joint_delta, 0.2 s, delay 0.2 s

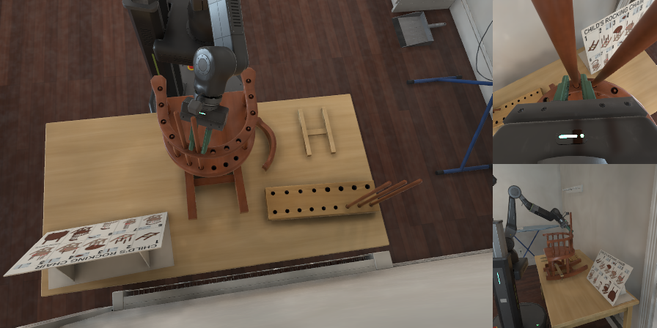R joints 72 23 97 -41 27 58, 128 -572 431, -10 -65 -75, -99 15 0, 22. Torso joints 452. Base. Camera 231 -891 1303, 3 32 -95, 99 12 7

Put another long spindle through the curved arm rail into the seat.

R470455567452502572508
